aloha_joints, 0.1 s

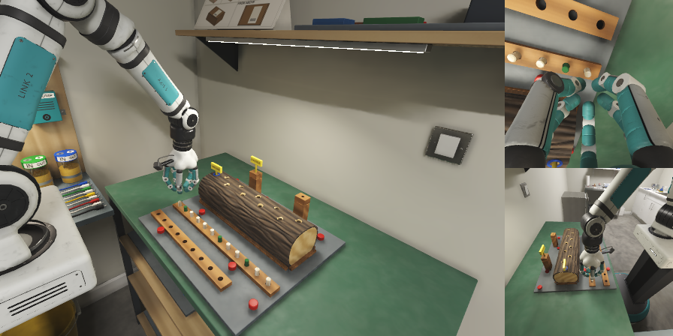R joints -21 25 114 11 42 -39, 494 201 100, -6 11 -99, 61 79 5, 24, tips 0 -20 147, 19 -6 146, 12 16 147, -12 16 147, -19 -6 146. Torso joints 720. Base. Camera 132 -538 561, 62 66 -43, 74 -67 4
[-0.368, 0.435, 1.993, 0.186, 0.733, -0.687, 0.15, 0.000, -0.020, 0.147, 0.019, -0.006, 0.146, 0.012, 0.016, 0.147, -0.012, 0.016, 0.147, -0.019, -0.006, 0.146, 0.720, 0.000, 0.000, 0.000]

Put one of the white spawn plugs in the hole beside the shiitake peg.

[-0.373, 0.476, 2.006, 0.210, 0.695, -0.793, 0.16, 0.000, -0.021, 0.146, 0.019, -0.006, 0.146, 0.012, 0.017, 0.146, -0.012, 0.016, 0.146, -0.020, -0.006, 0.146, 0.720, 0.000, 0.000, 0.000]
